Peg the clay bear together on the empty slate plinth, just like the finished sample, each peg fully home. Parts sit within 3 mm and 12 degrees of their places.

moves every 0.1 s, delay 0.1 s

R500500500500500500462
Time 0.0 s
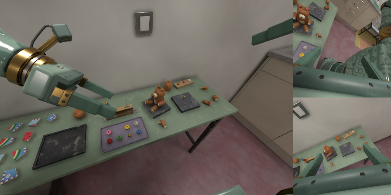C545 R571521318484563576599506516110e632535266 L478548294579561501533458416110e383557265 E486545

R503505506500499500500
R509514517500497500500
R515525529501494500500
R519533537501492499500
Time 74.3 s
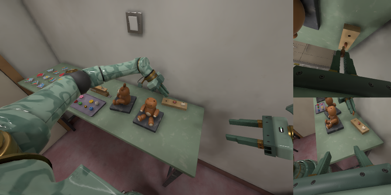C545 R570588299433557548558500581063e628558203 L528603360567571476533500594011e433560331 E526545

L479464474499503500500
L474460468499505500500
L471462465499506500500
L471468464499505500500
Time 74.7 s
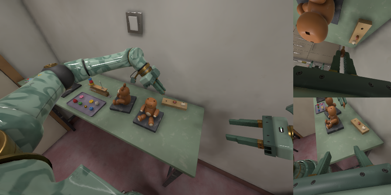C545 R570588299433557548558500581063e628558203 L519588349565571473538500593011e420554330 E526545

L473477466498505500500
L480493475
L488507486499502500500
L495509494
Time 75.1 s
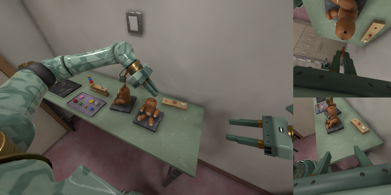C545 R570588299433557548558500581063e628558204 L509582337564571469543501590011e408550325 E526545

L499504498500501500500
L500500499
hold
L500500499
L500502500499501500500
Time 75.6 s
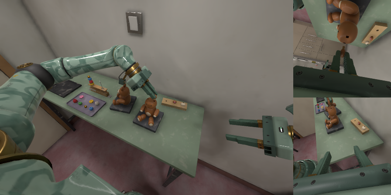C545 R570588299433557548558500581063e628558203 L508583336563571468543501590011e406551325 E526545

L500504500499502501500
L500505500499502501500
L500505500500502501500
L500505499
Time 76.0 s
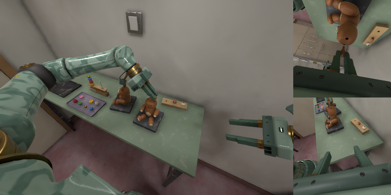C545 R570588299433557548558500581063e628558203 L508585336562571466545503589011e408551325 E526545

L500505499
L500505499
L500505500
L500506500
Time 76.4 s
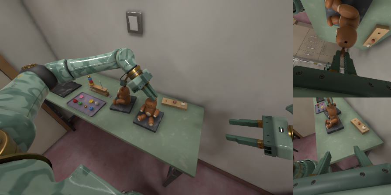C545 R570588299433557548558500581063e628558203 L508587336561571465546503589011e408552325 E526545

L499505499
L499503499
hold
hold
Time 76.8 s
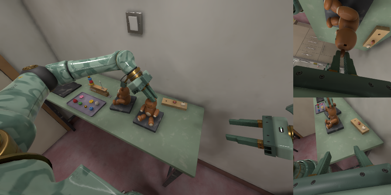C545 R570588299433557548558500581063e628558204 L508589336562571466546503589011e408553325 E526545

L500500500500500500500
hold
hold
hold
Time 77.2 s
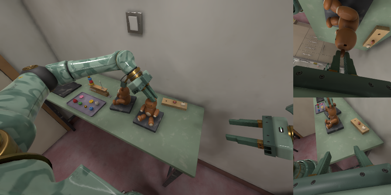C545 R570588299433557548558500581063e628558203 L508589336562571466546503589011e408553325 E526545

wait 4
L500500500500500500516
hold
hold
hold
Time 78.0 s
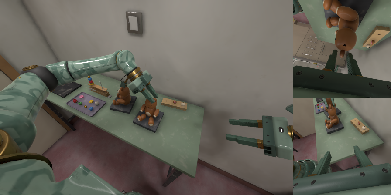C545 R570588299433557548558500581063e628558203 L508589337562571466546503589027e408553325 E526545

hold
L497491500
L493479502500500501510
L490472497504506499500
L489472487511514495500
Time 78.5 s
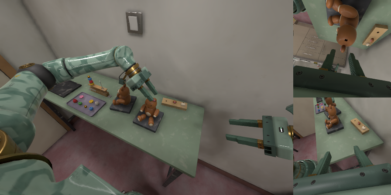C545 R570588299433557548558500581063e628558203 L507583337561571466547502588037e407551325 E526545

L491474480516521493500
L492478478518525492500
L496484481519527491500
L500491487520527491500
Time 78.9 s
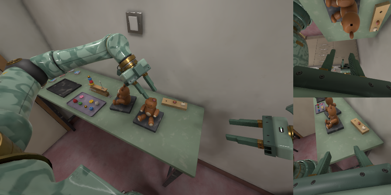C545 R570588299433557548558500581063e628558203 L503573329558573464571477567037e404547324 E526545

L504496494520526491500
L506499499520526491500
L507502501520526491500
L508503503520526491500
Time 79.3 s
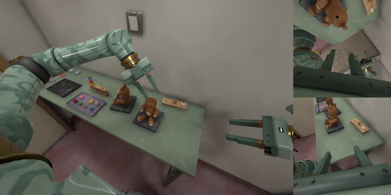C545 R570588299433557548558500581063e628558203 L505572327554577465584453525037e406545325 E526545

L509504505520526491500
L509505506520527491500
L509506507520527491500
L510507508520526491500
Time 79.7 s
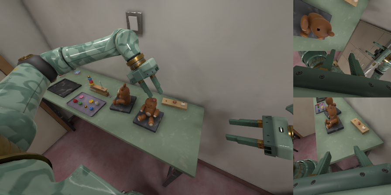C545 R570588299433557548558500581063e628558203 L508574329551580467577441477037e411545327 E526545

L511509509521526491500
L513511511521526491500
L515513513520526491500
L517516514520526491500
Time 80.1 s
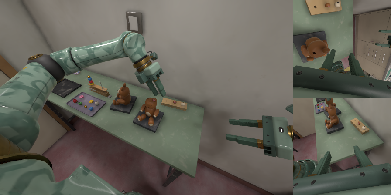C545 R570588299433557548558500581063e628558203 L514578334550582472552446434037e416545329 E526545

L518520517520526491500
L521522520520526491500
L525527523521526491500
L528532527521526491500
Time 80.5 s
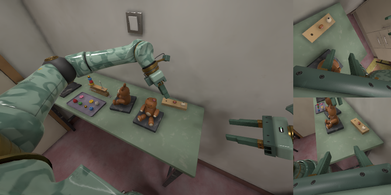C545 R570588299433557548558500581063e628558203 L522587341550583477515465407037e424548331 E526545

L530536529519525491500
L531538531518522492500
L527534527515518493500
L520526520511513495500
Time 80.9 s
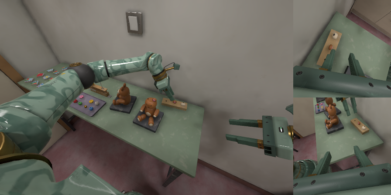C545 R570588299433557548558500581063e628558203 L535603354553583481478492403037e438554333 E526545

L511515512506507497500
L504506505
L501500501
hold
